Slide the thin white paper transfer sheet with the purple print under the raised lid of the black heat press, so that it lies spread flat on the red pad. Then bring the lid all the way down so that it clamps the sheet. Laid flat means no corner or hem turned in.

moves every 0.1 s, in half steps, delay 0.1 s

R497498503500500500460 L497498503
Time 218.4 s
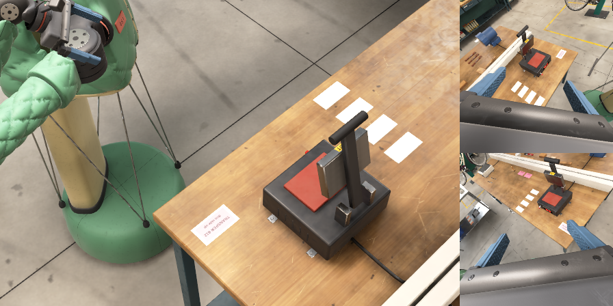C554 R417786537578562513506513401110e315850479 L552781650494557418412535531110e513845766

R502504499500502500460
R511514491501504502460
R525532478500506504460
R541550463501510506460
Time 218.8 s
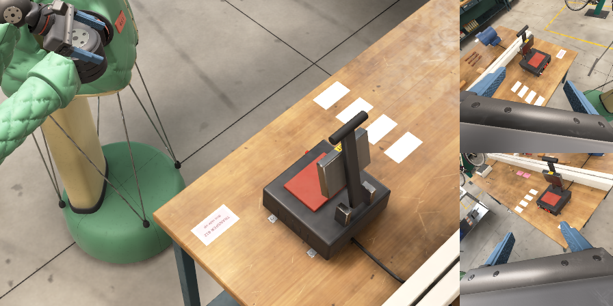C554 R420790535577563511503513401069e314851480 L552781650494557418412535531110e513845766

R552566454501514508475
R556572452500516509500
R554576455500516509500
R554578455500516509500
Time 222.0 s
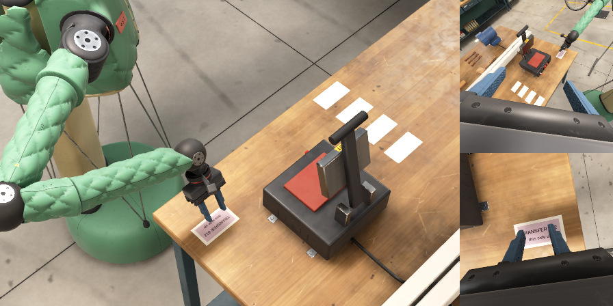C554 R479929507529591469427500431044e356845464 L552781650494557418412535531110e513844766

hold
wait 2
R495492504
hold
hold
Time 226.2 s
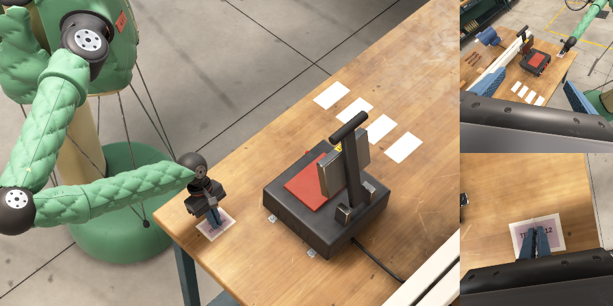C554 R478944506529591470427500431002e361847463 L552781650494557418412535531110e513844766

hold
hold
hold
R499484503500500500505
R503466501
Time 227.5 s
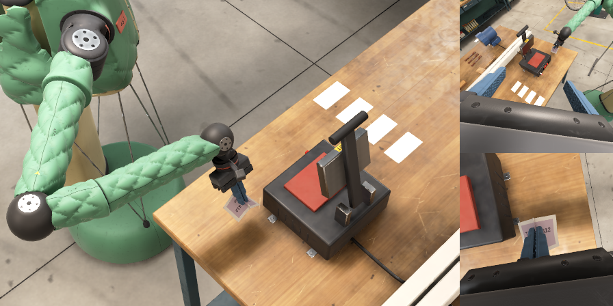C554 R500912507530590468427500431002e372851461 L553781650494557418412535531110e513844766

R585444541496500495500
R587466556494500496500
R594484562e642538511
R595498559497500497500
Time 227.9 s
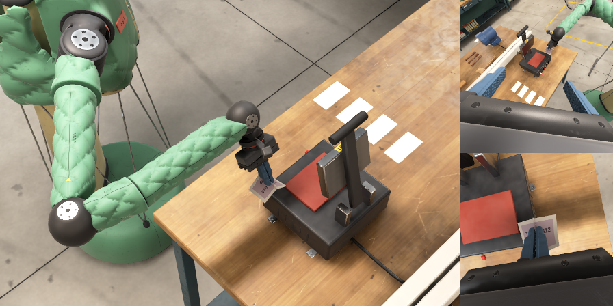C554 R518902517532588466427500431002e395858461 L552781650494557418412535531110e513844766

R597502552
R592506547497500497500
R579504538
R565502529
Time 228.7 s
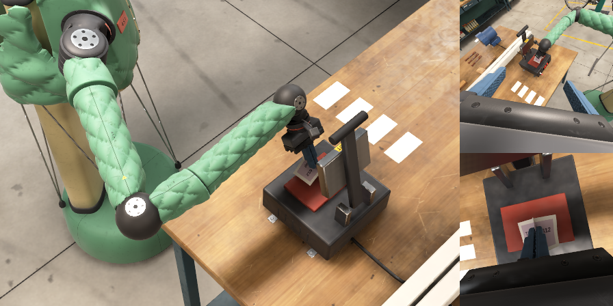C554 R548905530533587464427499431002e431868470 L552781650494557418412535531110e513844766

hold
hold
R506500493499500498500
R515508485
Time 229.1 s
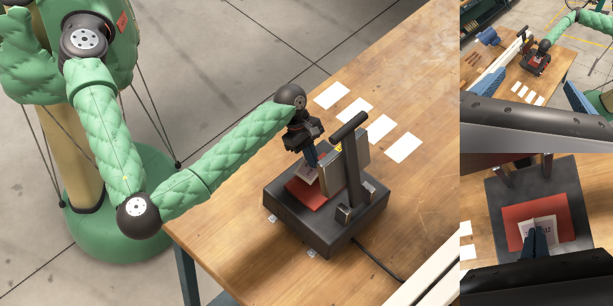C554 R548905531533587464427499431002e432868470 L552781650494557418412535531110e513844766

R521520478
R523530477e513506505
R515534485
R505532496
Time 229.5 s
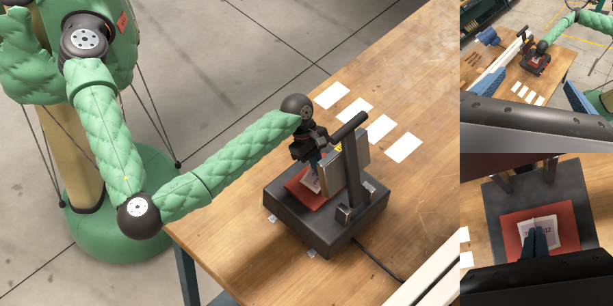C554 R553910526534587464427500431002e432868471 L553781650494557418412535531110e513844766

R499524503
R497514503
R496510502
R496506502
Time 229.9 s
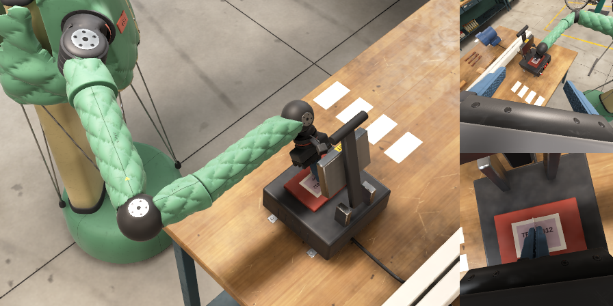C554 R553916525534587464427500431002e432870471 L552781650494557418412535531110e513844766

R498502501
hold
R499500503
hold
R499500503500500500535
hold
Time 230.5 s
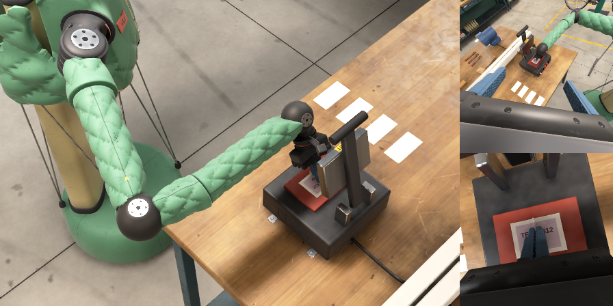C554 R553916525534587464427500431002e432870471 L552781650494557418412535531110e513844766

hold
hold
hold
hold
R497484503500498500500
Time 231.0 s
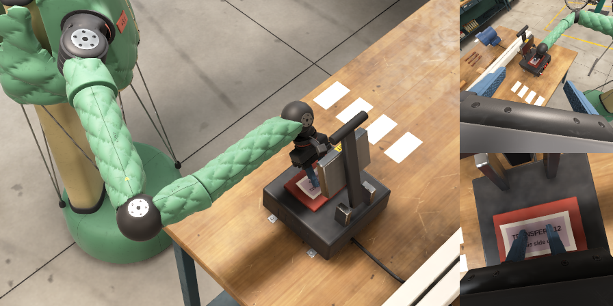C554 R553916525534587464427500431036e432870471 L552781650494557418412535531110e513844766

R493468505498496501500
R487446514495488504500
R477432523491478510500
R473426527490472511500
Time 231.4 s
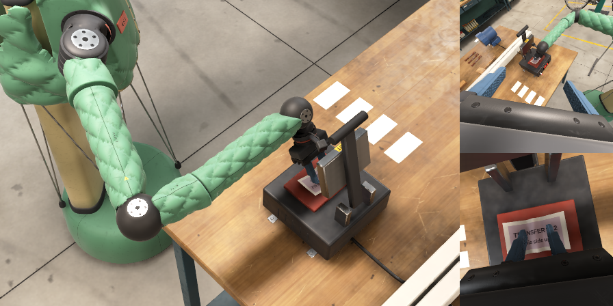C554 R552911526534587464430498428037e432869470 L553781650494557418412535531110e513844766

R473426527488468512500
R476432521488468514500
R482432514489468516500
R485430506491470515500
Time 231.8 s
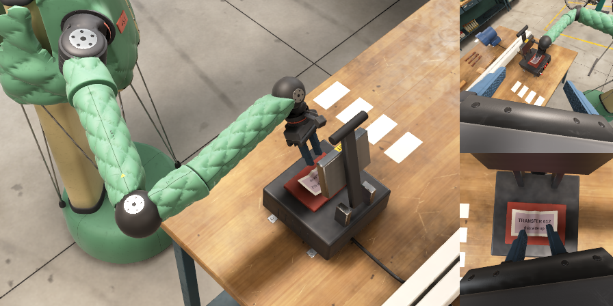C554 R547896531535587464449486415037e432864470 L552781650494557418412535531110e513844766

R488428503490468513500e510476502
R490428498490468513500
R491428493488468514500
R492428491490470513500
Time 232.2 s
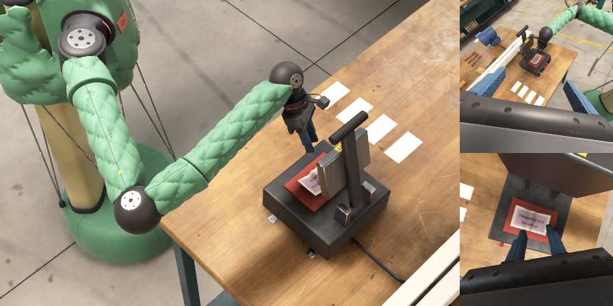C554 R545880531534588466475474407037e432858470 L552781650494557418412535531110e513844766

R494428487490470513500
R496428486491468515500
R496428486491468515500
R496426486490468513500
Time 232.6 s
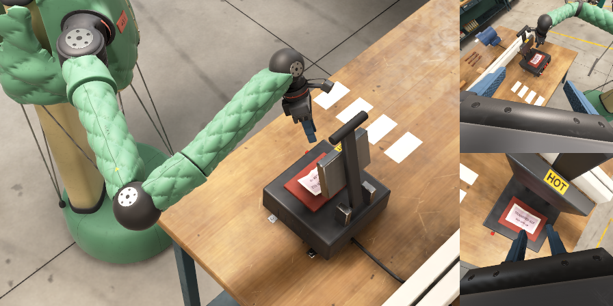C554 R544867528533589467497467406037e432855470 L552781650494557418412535531110e513844766

R494428487490468513500
R496428486490468513500e519474509
R498428486490468513500
R503434481490468513500
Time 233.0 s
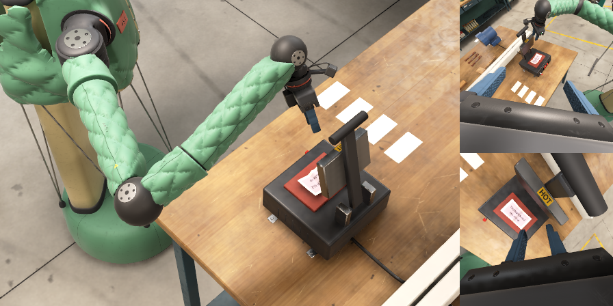C554 R544852525531590469523461411037e433850471 L552781650494557418412535531110e513844766

R509440474488468514500
R516448467490470513500
R524454464490470511500
R529466461491474508500
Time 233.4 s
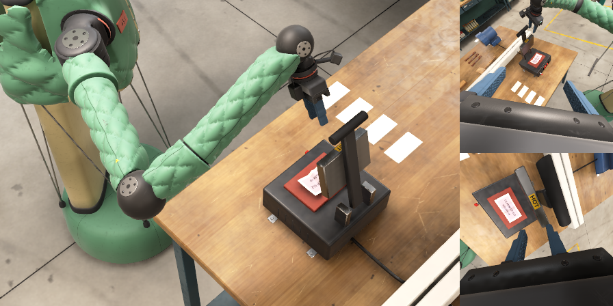C554 R547839518529591470550459424037e437845472 L553781650494557418412535531110e513844766

R528480464492480508500
R523488473495486504500
R513494486496492502500
R504496494
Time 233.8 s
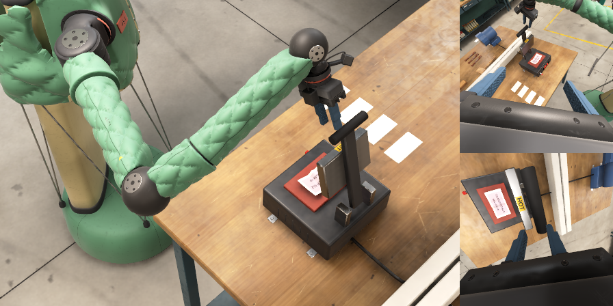C554 R553836511529591470561458433037e438844473 L553781650494557418412535531110e513844766

hold
hold
hold
R499496503
hold
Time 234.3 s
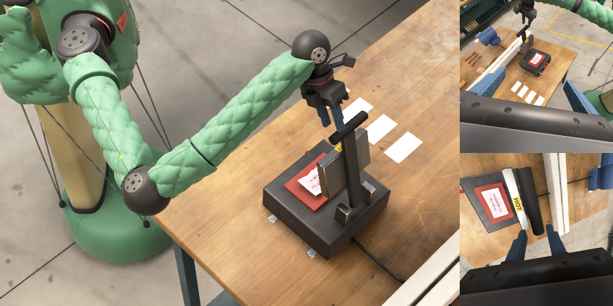C554 R553835510529591469562457434037e438844473 L552781650494557418412535531110e513844766

R499500503500500500524
R500506500
R505518496
R509532492
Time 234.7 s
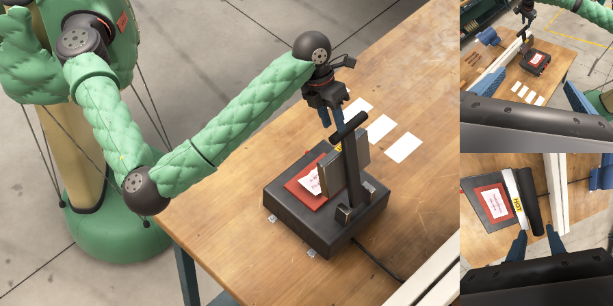C554 R554837510529591469562458434038e438844473 L553781650494557418412535531110e513844766

R512540488
R512542486
R509532490
R507520495
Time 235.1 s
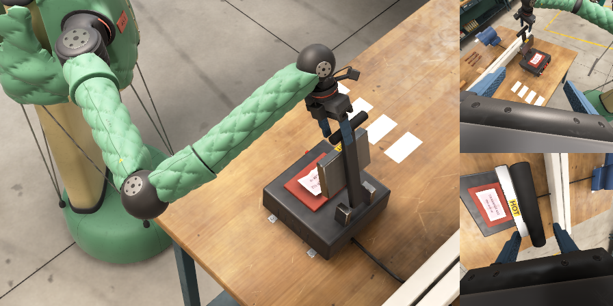C554 R557845507529591469562458434061e437847472 L553781650494557418412535531110e513844766

R502508499500500500500
R499500503
hold
hold
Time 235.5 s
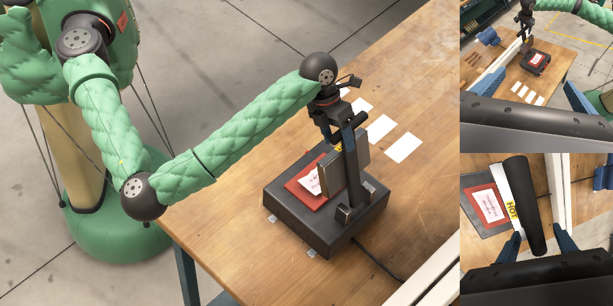C554 R558849506529591469562458434061e437848472 L552781650494557418412535531110e513844766

hold
hold
R497496503500500500460
hold
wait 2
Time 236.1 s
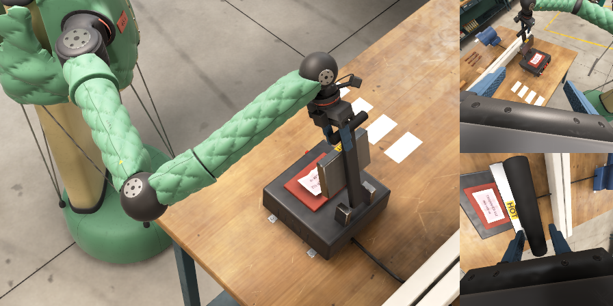C554 R558849506529591469562458434035e437848472 L552781650494557418412535531110e513844766

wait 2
R497496503500500500494
R490498511
R480502520497500499500
R464510537496500495500
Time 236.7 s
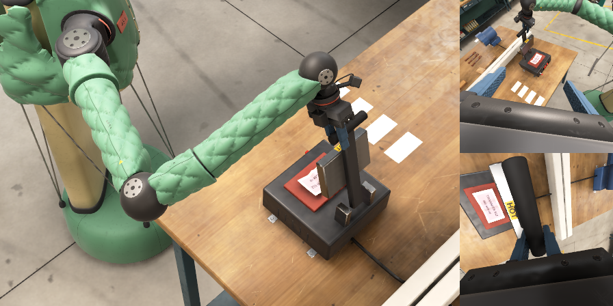C554 R558849506529591469562458434026e437849472 L553781650494557418412535531110e513844766

R448522555493500494500e484504494
R439534566493500494500
R439540566493500494500
R442548562493500494500
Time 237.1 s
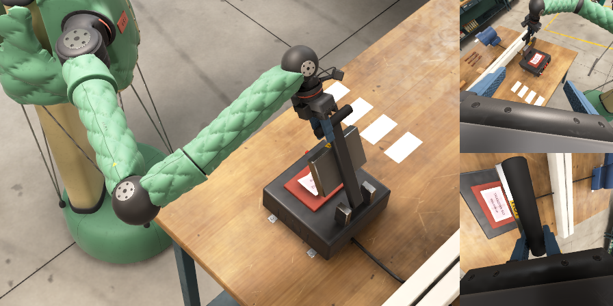C554 R549853516533587465560452436025e431849470 L552781650494557418412535531110e513844766

R444556561493500494500
R447564558493500494500
R451568554493500494500
R457574547493500494500
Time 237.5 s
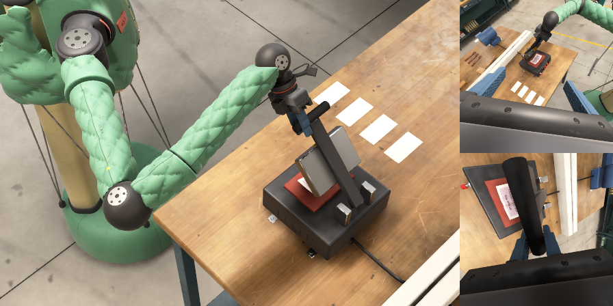C554 R537865528539582459556443440026e426853468 L552781650494557418412535531110e513844766

R460578543493500494500
R465582539493500494500
R469584533493500494500
R475584528493500494500e507520501
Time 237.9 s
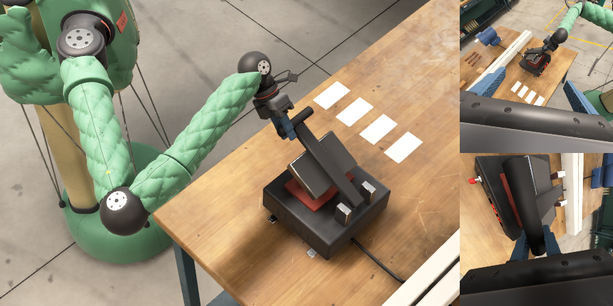C554 R528885538544577453552436444025e424859467 L552781650494557418412535531110e513844766

R479580522493500494500
R485566515494500496500
R490554511497500497500
R492540508499500498500
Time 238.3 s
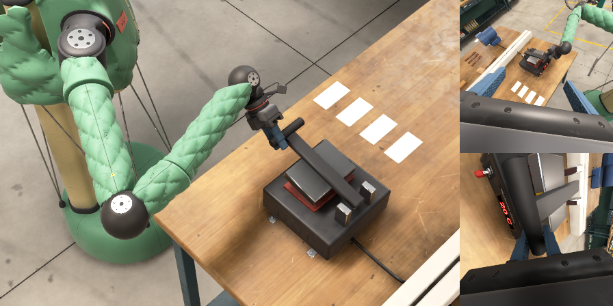C554 R525901541548572449549430448026e424863467 L552781650494557418412535531110e513844766

R494530507499500498500
R495522504
R497518503500500500500
R497514503
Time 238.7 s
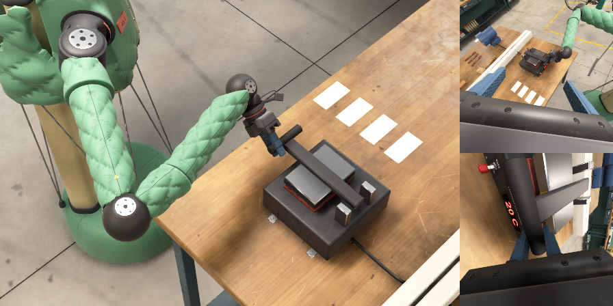C554 R524908542549570448548429449026e424865468 L553781650494557418412535531110e513844766

R497510503500500500500
R499508503
R499508503
hold
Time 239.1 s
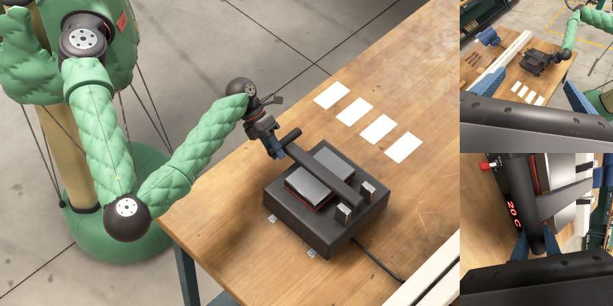C554 R524910542549569448547428449026e425866468 L552781650494557418412535531110e513844766

hold
hold
R499498503500500500500
hold
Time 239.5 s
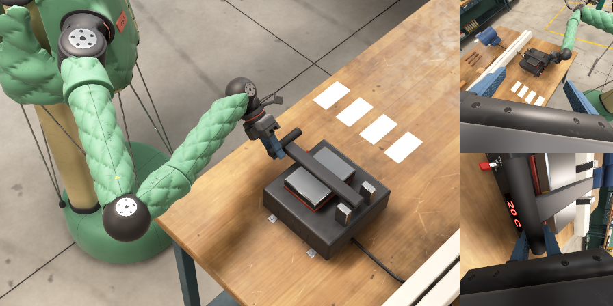C554 R524910542549569448547428449026e425866468 L552781650494557418412535531110e513844766

hold
hold
R497496503
hold
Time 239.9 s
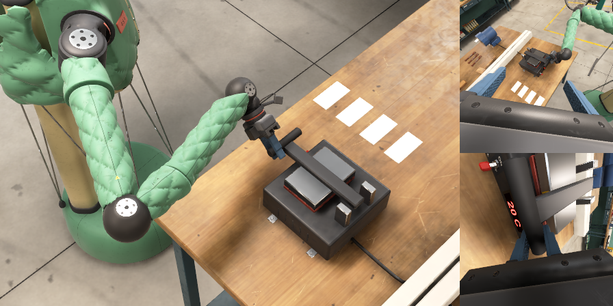C554 R524910542549569448547428449026e425866468 L553781650494557418412535531110e513844766

hold
hold
R497496503500500500524
hold
hold
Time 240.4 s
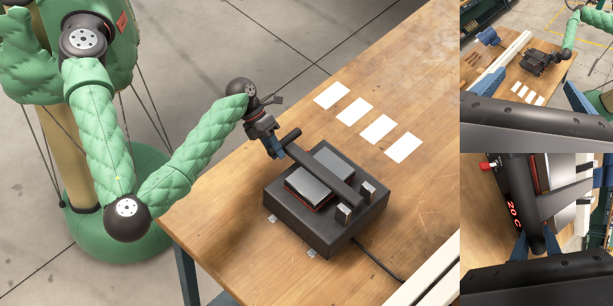C554 R524910542549569448547428449049e425866468 L552781650494557418412535531110e513844766

hold
R497496503
R492492508
R485484515
R473464529501500502500
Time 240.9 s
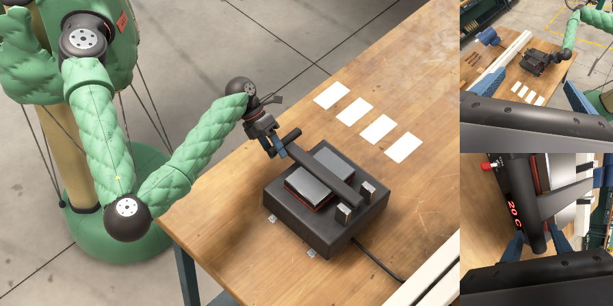C554 R523910543549570448547428449050e425866468 L552781650494557418412535531110e513844766

R465444539503500503500
R468426538507500506500
R475418528511500510500
R482414519515500515500
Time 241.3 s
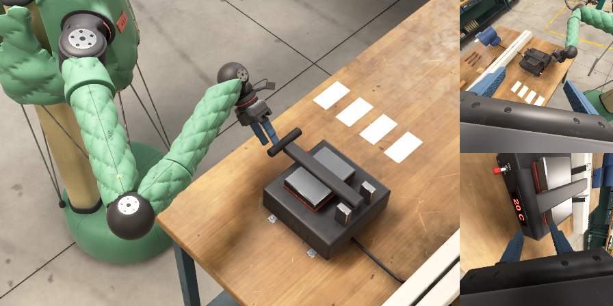C554 R517898550547573450550432447050e428862469 L552781650494557418412535531110e513844766

R488418512516500517500
R492428508514502513500
R494444507511500510500e515480504
R495460504508500508500
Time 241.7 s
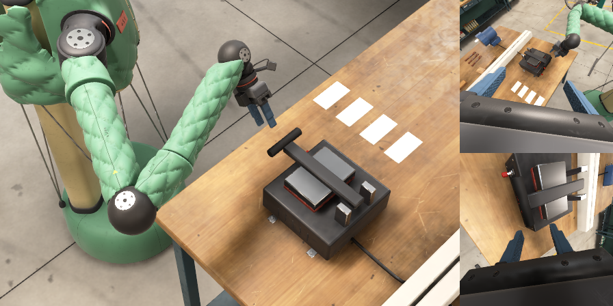C554 R515882552539583459556444440050e429857469 L552781650494557418412535531110e513844766

R495474504504500505500
R495488504
R497494503
hold
